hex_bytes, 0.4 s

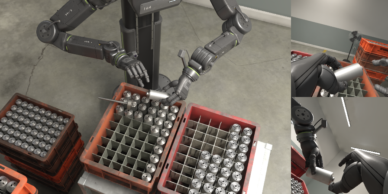R -7 888 695, 48 44 -76, 32 -89 -32, 32, tips 12 9 105, 12 70 105, 5 37 62, -8 34 56, -18 33 50. L 60 924 656, -81 58 -5, -4 4 100, 29, tips 12 -20 104, 20 -61 105, 6 -61 105, -9 -35 47, -19 -35 43. Camera 1192, 0 82 58, 100 0 0

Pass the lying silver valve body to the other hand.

7ED7FC96D8117CD7DA9A6800800800800800800800800800800800800800800800800800800800800800D348147FD7F78008008008008008007FC7F07FB800800800
